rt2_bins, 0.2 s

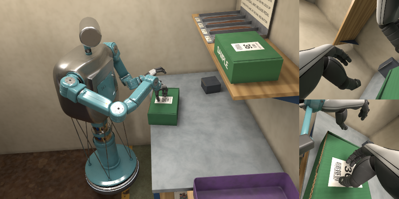R 462 113 965, 0 2 -100, 30 95 2, 44, tips 15 17 124, 21 76 126, 4 76 125. L 424 268 1026, 58 61 -53, -37 -39 -85, 57, tips 15 -11 124, 21 -83 125, 4 -82 125. Base. Camera 883 -1094 1901, -31 74 -60, 94 33 -8

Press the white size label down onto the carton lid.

0 119 126 122 128 128 128 138 128 128 128 128 128 128 128 128 128 128 128 128 128 128 128 105 128 128 128 128 128 128 128 128 128 128 128 128
